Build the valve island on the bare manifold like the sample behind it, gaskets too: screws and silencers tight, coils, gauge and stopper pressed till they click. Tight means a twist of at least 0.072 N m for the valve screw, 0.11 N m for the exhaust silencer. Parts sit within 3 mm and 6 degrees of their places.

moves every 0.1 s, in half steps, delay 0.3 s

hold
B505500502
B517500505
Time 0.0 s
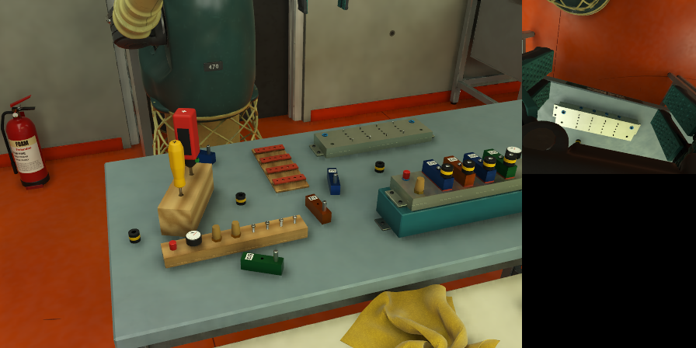C531 R543593636500600500596500527112e450536559

B528500509
B531500510
B523500508
hold
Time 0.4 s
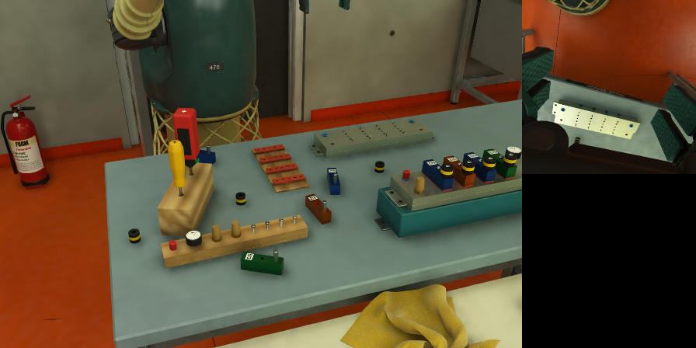C531 R546593631500600499596500529112e453536553

hold
hold
hold
R494510482500502500460
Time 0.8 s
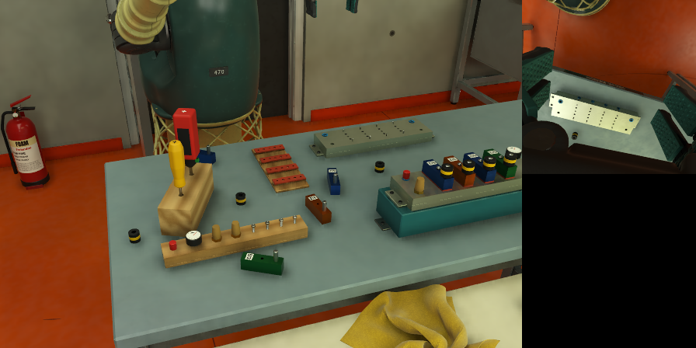C531 R548593627500600500595500530112e457536548

R484520472500504500460
R472532447500516500460
R465544427500528500460
R460550419500538500471
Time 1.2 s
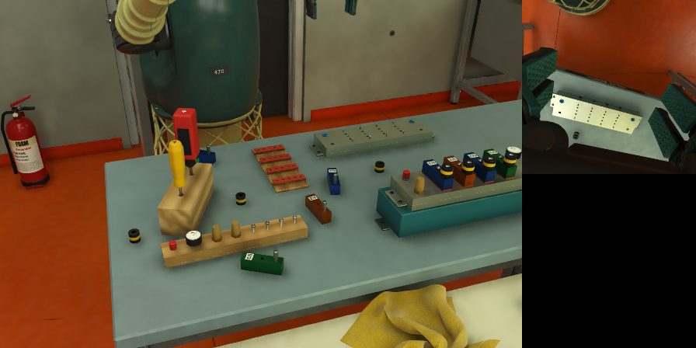C531 R547595624500600500596500529086e455537545

R456554417500544500500
R456554417500548500500
R456554413500552500500
R456552413500554500500
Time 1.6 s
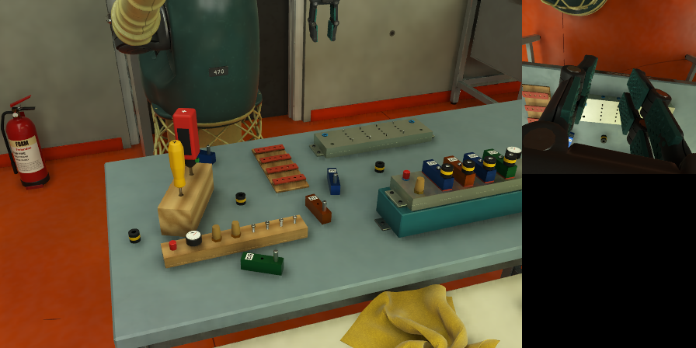C531 R539606607500600500600500503038e440540537

R456552413500556500500
R457552415499556502500
R459552416499556502500
R459552416498556499500
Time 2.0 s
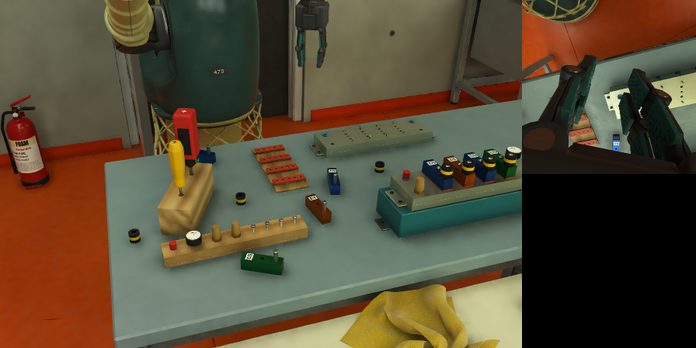C531 R529618588500600500593500463038e424543531

R458554413498556499500
R456554413499554502500
R457554415499550502500
R458554418498546499500
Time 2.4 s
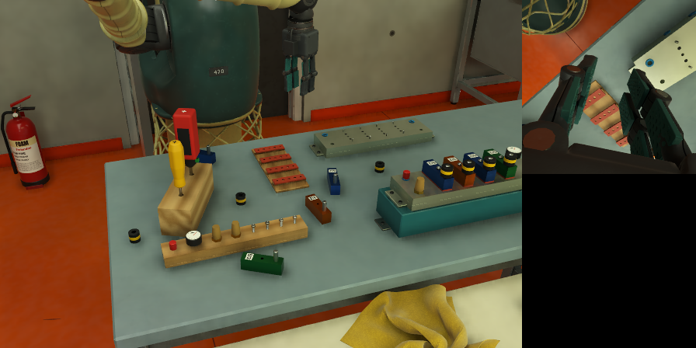C531 R520629570500600500570500428038e410545528

R459552421498542499500
R464546429500534500500
R472540441500526500500
R480530459498514499500
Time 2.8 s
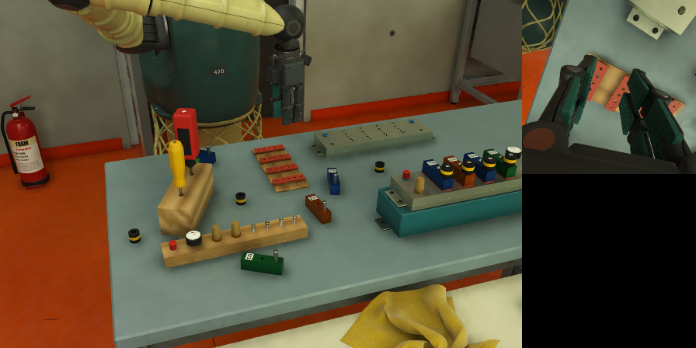C531 R511641552500600500541500409038e398550526

R486520475498506499500
R494508489
hold
R500500500
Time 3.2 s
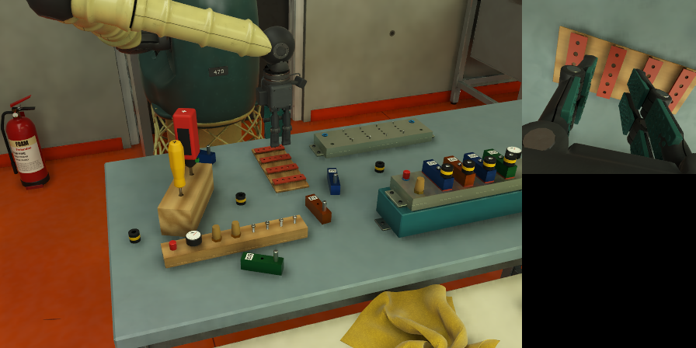C531 R506648542501600500528500404038e392554524

hold
R500502500
R498514499
R496530498
R497540501e506524490
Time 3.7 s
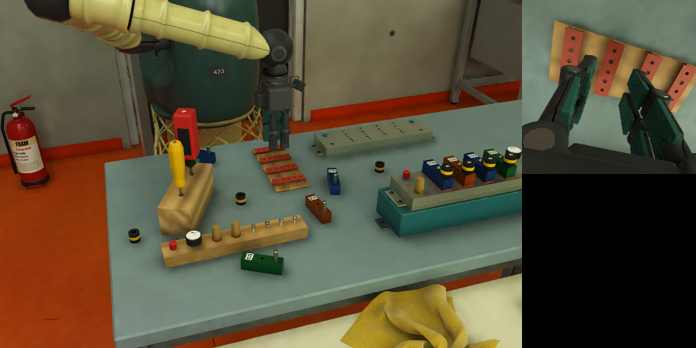C531 R506648541501600500528500404038e392554524

R500540500e508522490
R502530501e507516492
R500520500e506512496
R500512500e503508497
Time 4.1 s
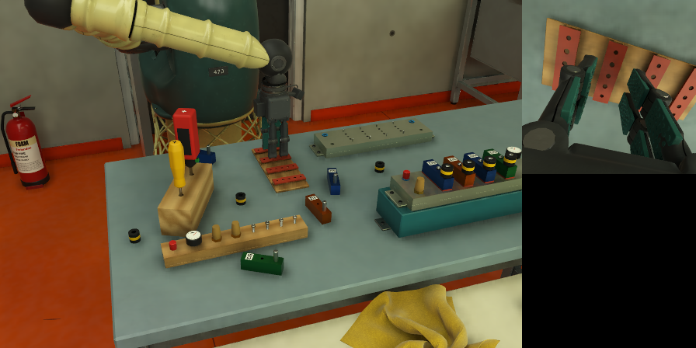C531 R505656541500600500528500404038e393558522

R500508500
hold
hold
R500500500499500502462
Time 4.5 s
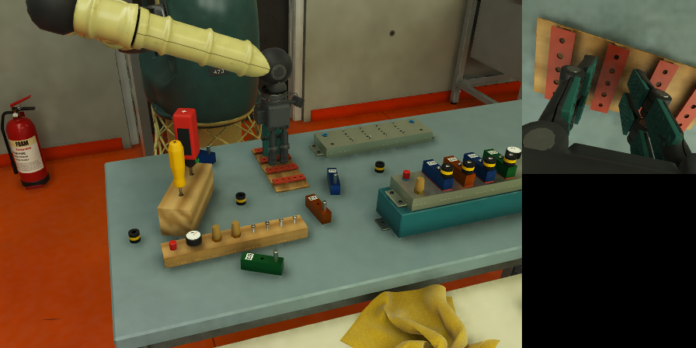C531 R505659541501600500528500404038e394560521

hold
hold
hold
hold
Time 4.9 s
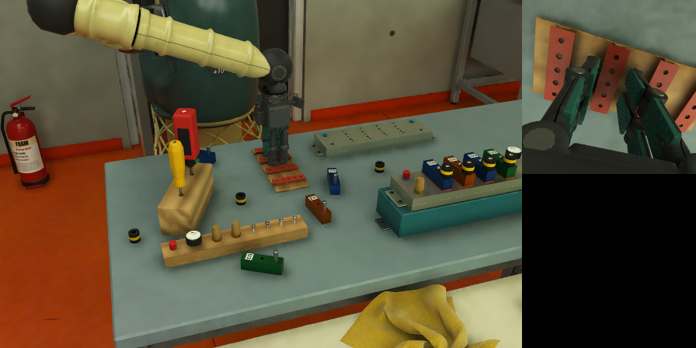C531 R505659541500600500528500404021e394559521

hold
R507486505500498500500
R518472509500490500500
R543462517500470500500
R563460526500448500500
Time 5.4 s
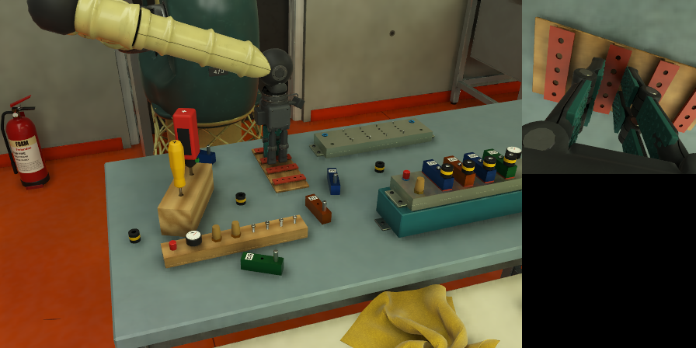C531 R506659541500600500529500404021e394559522

R572466530500434500500
R572472530501428498500
R568476528501426498500
R567480527500428500500
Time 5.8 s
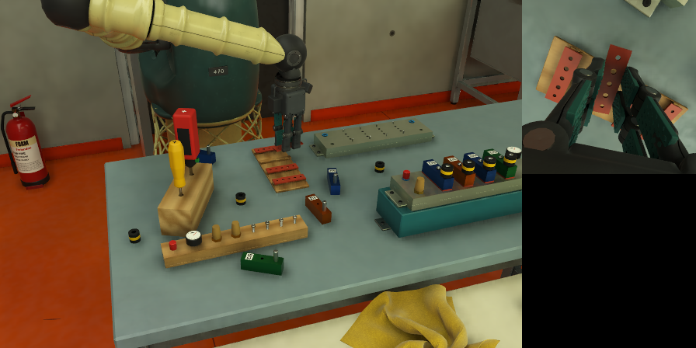C531 R517651546500600500559500420021e405557522

R568484528500428500500
R570484529500426500500
R572488530501428498500
R572492530501430498500
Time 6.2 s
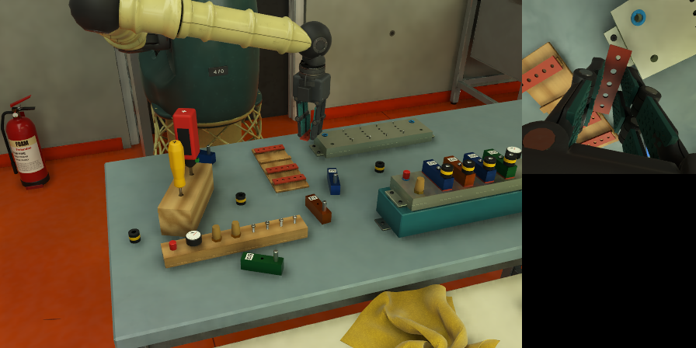C531 R532646552500600500593500463021e419560522

R568496528498440499500
R561500525498452499500
R546502519499470497500
R530504512501484498500
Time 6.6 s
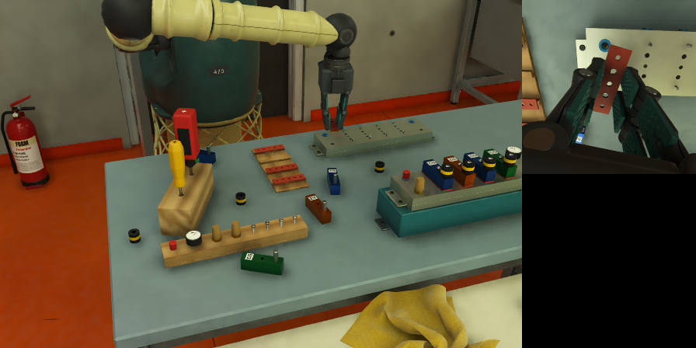C531 R547644558499600500599500512021e434565523

R515504506
hold
hold
hold
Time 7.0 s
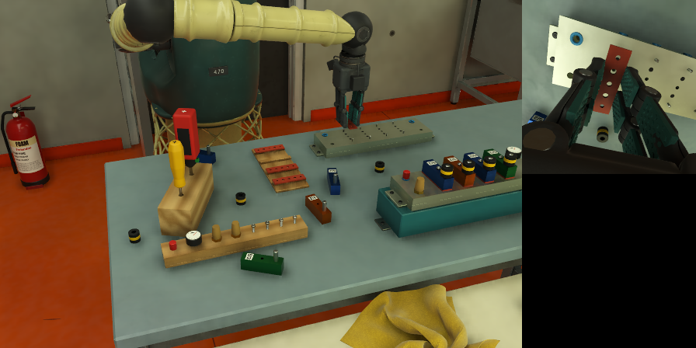C531 R555645561500600500596500528021e441567525

R502514501
R506528502
R504536502
R502536501
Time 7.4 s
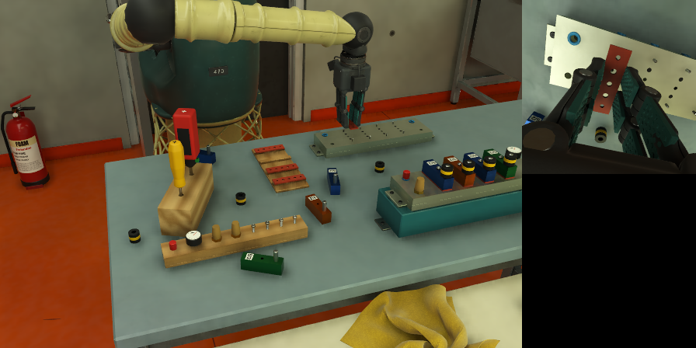C531 R555646561500600500596500527021e441568525

R499528502
R499520502
R499514502
R500512500
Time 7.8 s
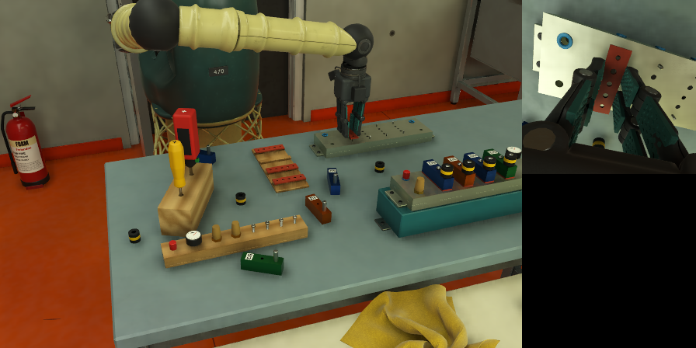C531 R555653562500600500596500527021e443571524

hold
hold
R500502500500500500510
R500502500500500500509
hold
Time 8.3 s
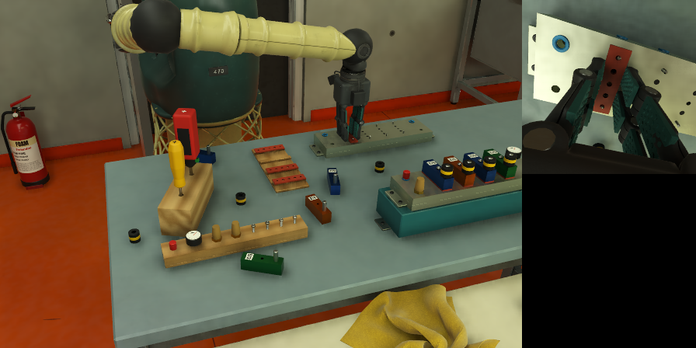C531 R555655562500600500596500527021e443572524

hold
R498494499
R499480497
R493468480500502500500
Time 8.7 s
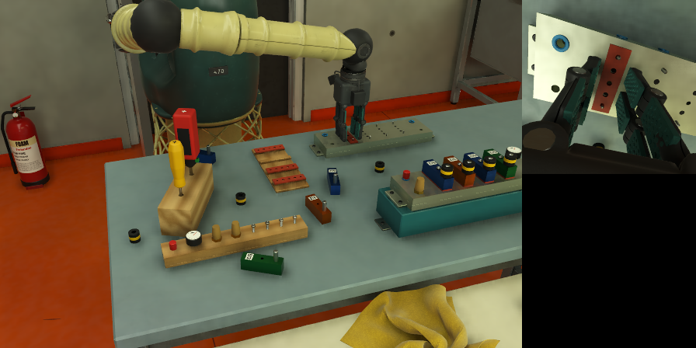C531 R555655562500600500596500527030e443572524

R483468447500504500500e465496490
R474476420500508500512
R471482408500510500500
R470484405500512500500
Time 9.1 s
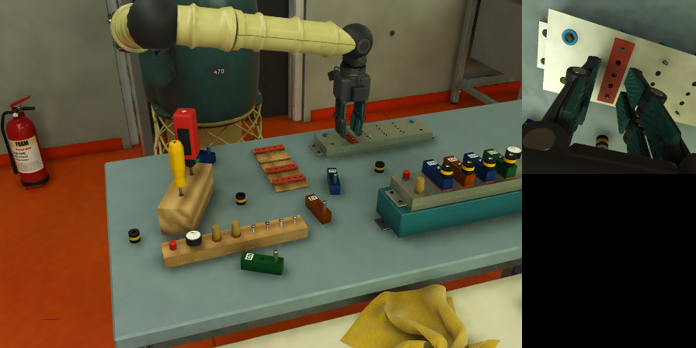C531 R554650557500600500597500526030e439570523

R470486405500512500500
R468490405500512500500
R468490405500512500500
R471492417499510502500
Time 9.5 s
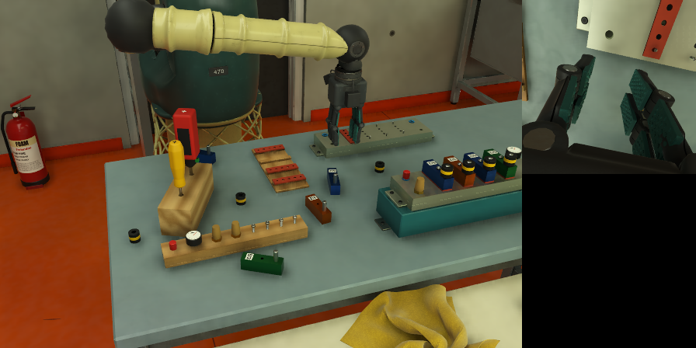C531 R547646537500600500598500518042e429571520

R477494430497508501500
R483498446498506499500
R487502462
R493504480
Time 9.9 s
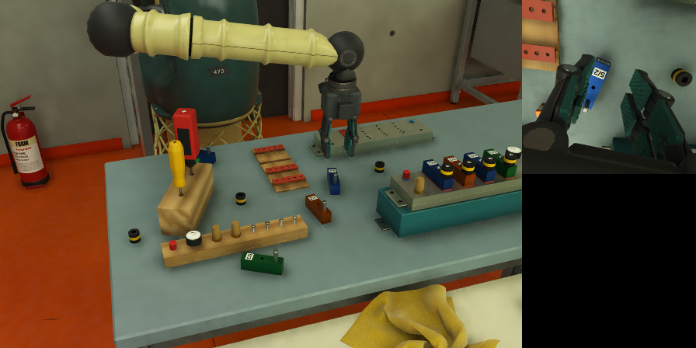C531 R541644518500600500599500510042e421572519

R499502493
hold
hold
hold
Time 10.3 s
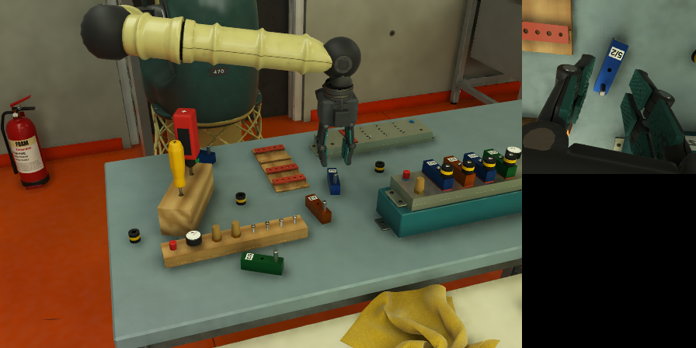C531 R539645513500600500600500509042e419573518

hold
hold
R503498503
hold
R502500501
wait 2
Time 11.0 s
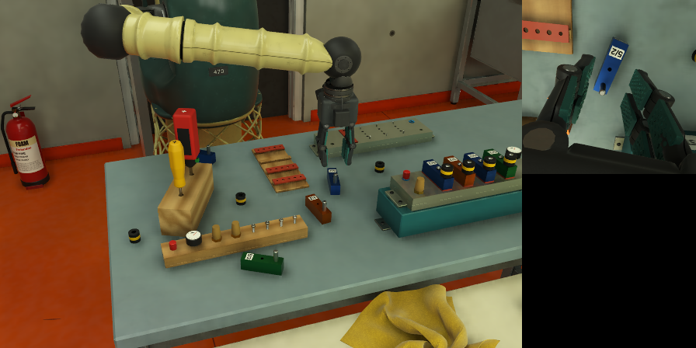C531 R540645513500600500600500509042e420572518

R499512502500510500500
R499528502500520500500
R500544500
R500552500
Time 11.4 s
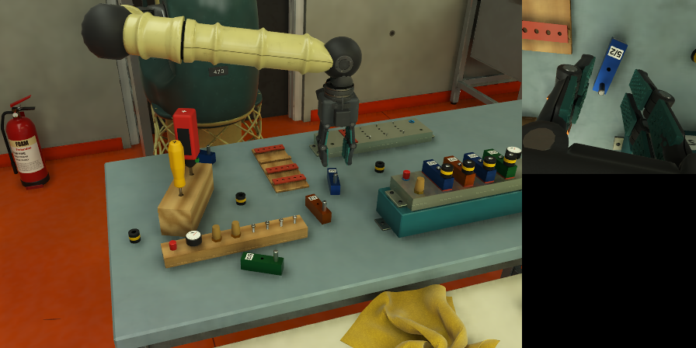C531 R540646513501600500600499506042e420573518

R502548501
R499540502
R499528502500502500500
R500518500
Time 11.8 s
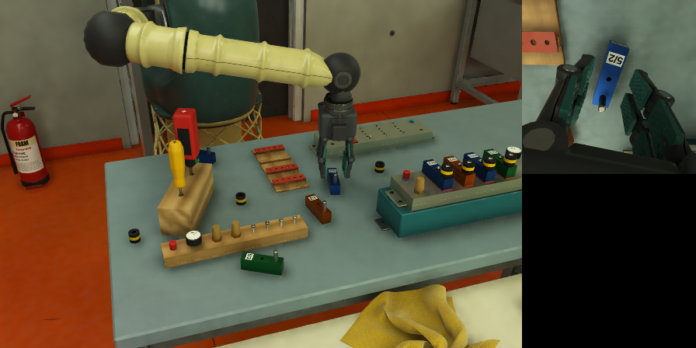C531 R540656513500600500600500500042e421577517

R500510500
R500506500
R500502500
R500500500500500500460
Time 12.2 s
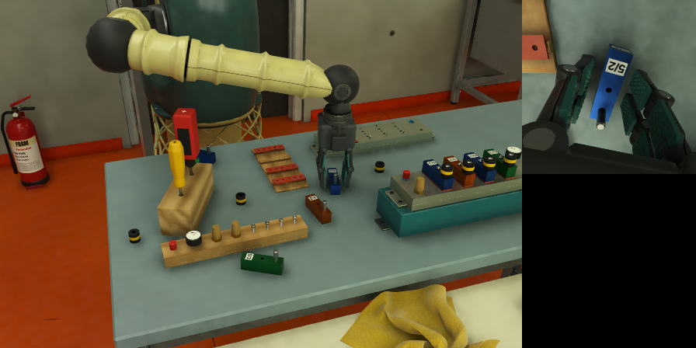C531 R540660513500600500600500499042e421579517

R500500500500500500460
R500500500500500500460
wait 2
R501500503500500500467
hold
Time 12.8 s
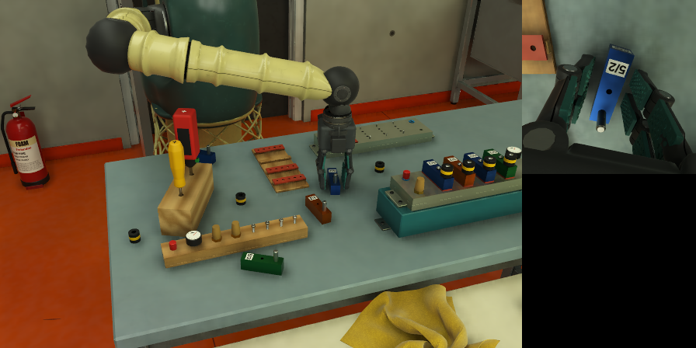C531 R540661513500600500600500499040e421580517

hold
R500500500
hold
hold
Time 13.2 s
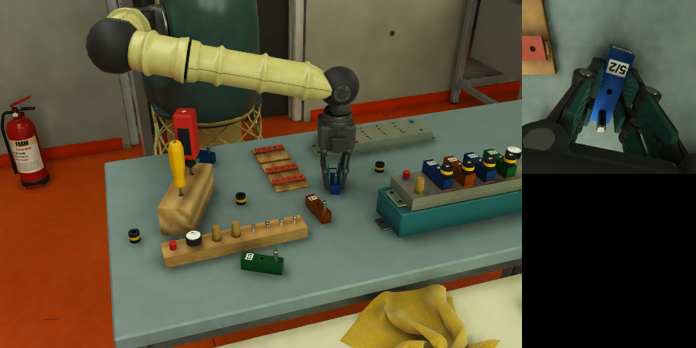C531 R540661513501600500600499499022e421580517

hold
R501486507
R506468518500498500500
R515452538500494500500
R521446560499490502500
R526448580499486502500
R529452588500482500500
R531462593500482500500
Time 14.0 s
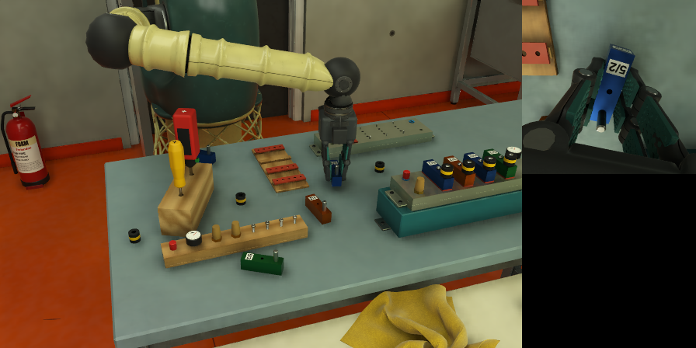C531 R542654519501600500600499502022e423574518

R532472595502482501500
R533482598502482501500
R531492593502484501500e543500511
R525502582501488498500e541504510
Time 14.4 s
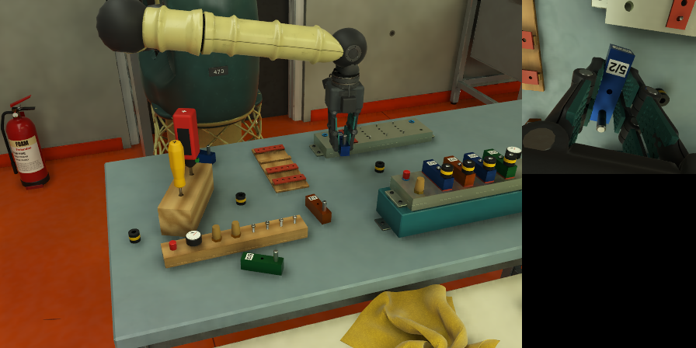C531 R548645538500600499599500515022e431568521

R522508567501492498500
R514508549500494500500
R510506532
R505504515
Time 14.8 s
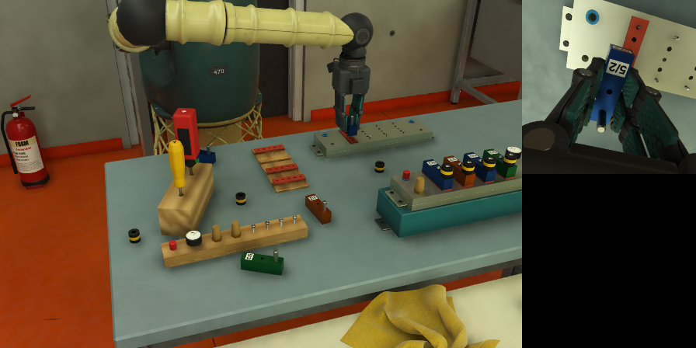C531 R554644556500600500597500525022e440568524

hold
hold
R500498500
R500500500
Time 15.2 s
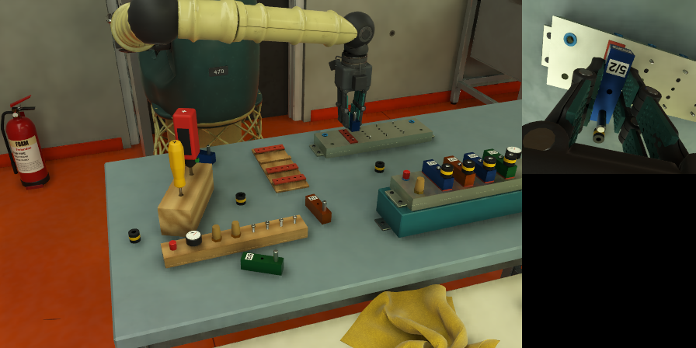C531 R556645562500600500596500527022e442568525

R500510500
R498520499
R500526500
R500526500
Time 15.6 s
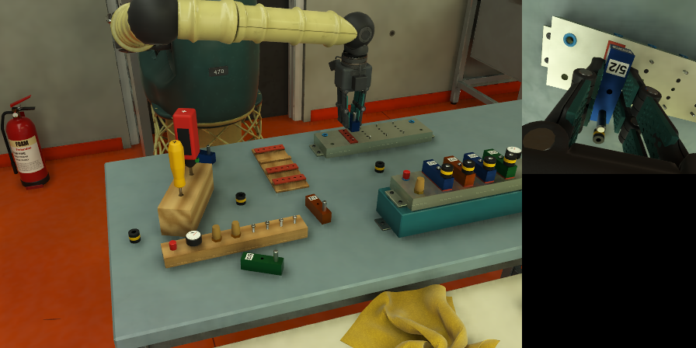C531 R555646562500600500596500527022e442568525

R500522500
R500514500
R500508500
R500504500
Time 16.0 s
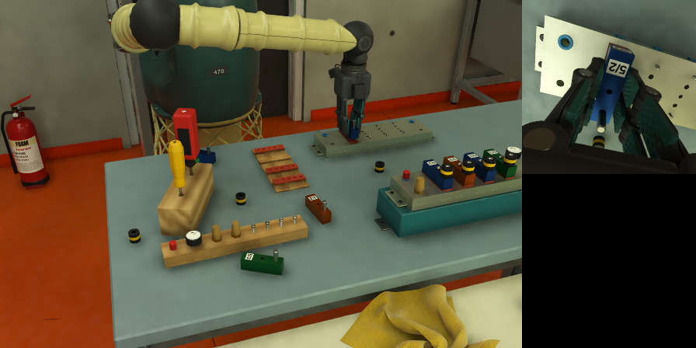C531 R555652562500600500596500527022e443571524

hold
hold
R499502502500498500510
R499502502500498500509
R500502500500500500500
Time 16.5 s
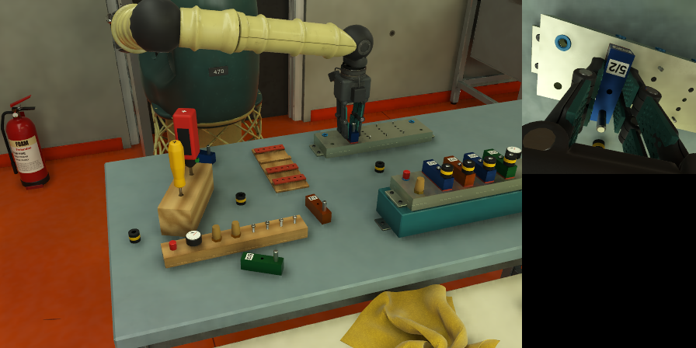C531 R555653562500600500596500527022e443572524

hold
R500488500
R499470502
R494446500500508500500
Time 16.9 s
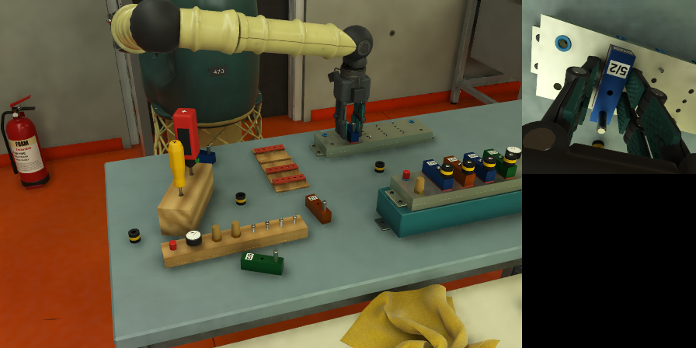C531 R555653562500600500596500528031e443572524

R479424498500522500500
R451434493500540500500
R422468490500562500500
R408502486500576500507
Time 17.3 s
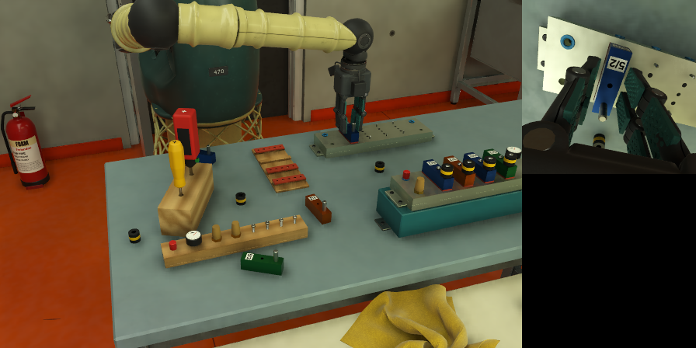C531 R554645562500600500597500523031e440566525

R408516486500582500500
R416522489502580501500
R418522488502580501500
R415522487501582503500
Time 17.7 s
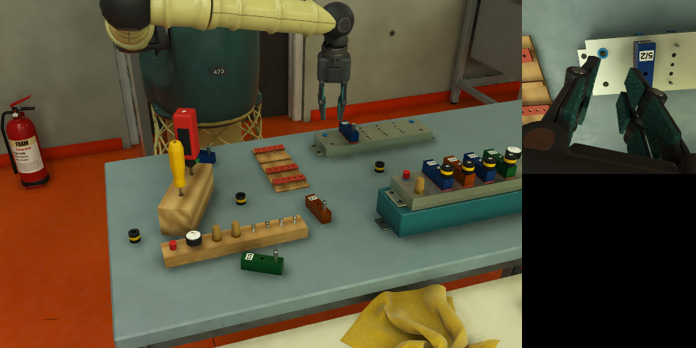C531 R538640560501600499597499476038e423557524

R410520487501582503500
R413520490502574501500
R419516491500562500500
R435514491499544502500e438492505
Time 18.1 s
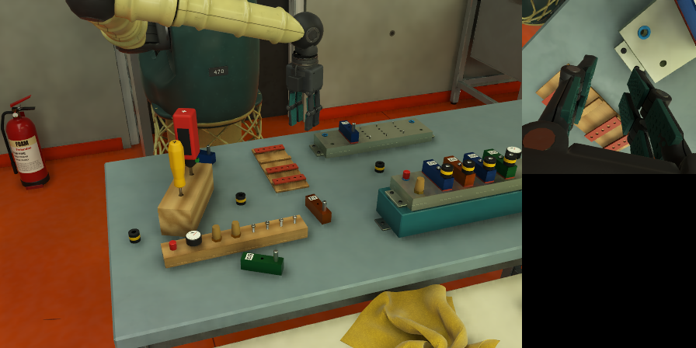C531 R520644557500600500566500425038e406552525

R455508494499524502500
R473506498501512503500
R490502498
hold
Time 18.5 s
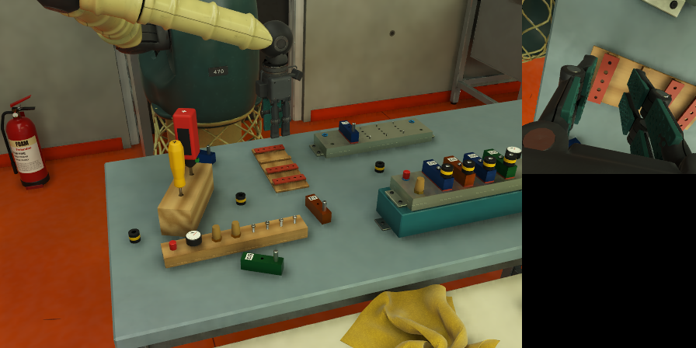C531 R504648555501600499531499405038e393550526

hold
R502516501
R500530500
R500540500
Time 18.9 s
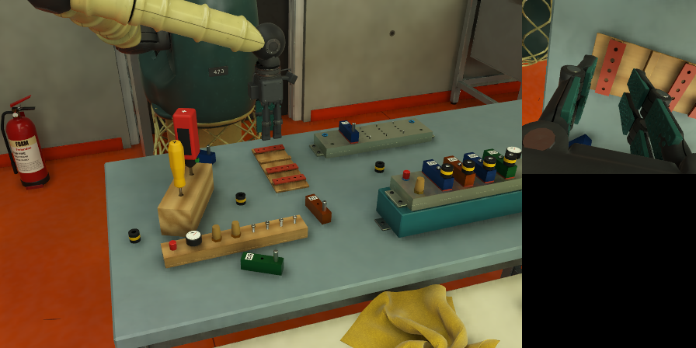C531 R502648554500600500528500404038e392550526

R500538500
R501530503
R499522502
R500514500
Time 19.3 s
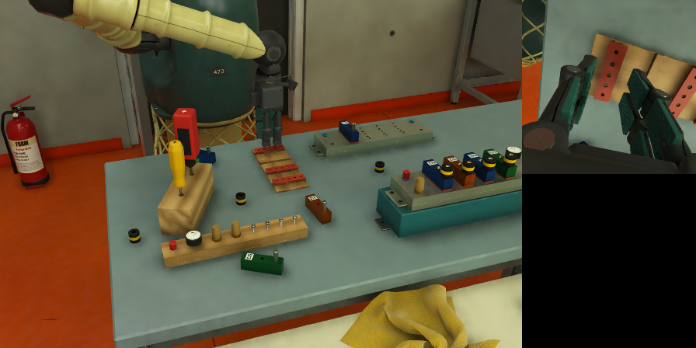C531 R502655554500600500528500404038e394553524

R500506500
hold
R500500500500500500462
hold
